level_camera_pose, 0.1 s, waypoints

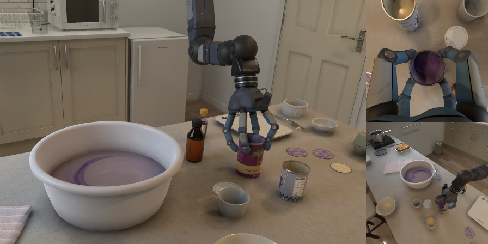R 202 416 868, 13 91 -38, -88 28 37, 63, tips 0 -40 146, 39 0 146, 0 39 146, -39 0 146. Base. Camera 1405, 2 38 92, 100 -6 0
R550604467513591462412528537063t500500500i500500500m500500500r500500500 B500500500

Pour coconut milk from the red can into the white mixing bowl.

R550600467513591462412529537049t500513497i482500495m500482495r518500495
